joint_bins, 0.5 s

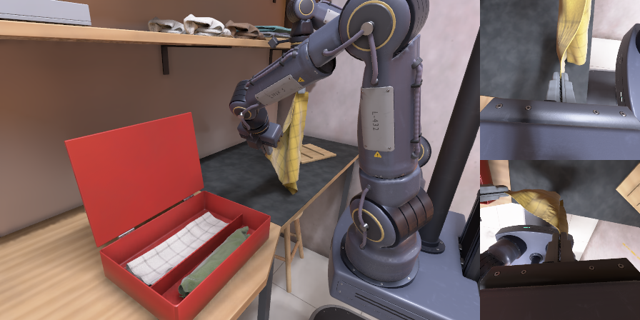R joints -9 22 40 71 -26 113 32, 378 -94 361, -11 -5 -99, 23 -97 2, 2. L joints -28 13 -21 110 31 55 -102, 404 59 198, 6 -66 -75, -100 -1 -7, 2. Torso joints 442. Base. Camera 56 736 471, 51 -77 -38, -83 -56 2

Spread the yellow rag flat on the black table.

140 116 136 149 110 118 61 0 92 111 129 120 59 129 206 1 128 128 128 128
